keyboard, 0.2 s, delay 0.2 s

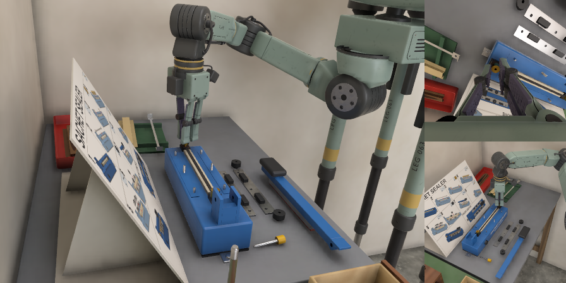R -37 338 820, 0 100 0, 69 0 -72, 15. Base. Camera 1201, 3 40 92, 100 -7 0

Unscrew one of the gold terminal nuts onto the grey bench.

> d1 r12 e2 x3
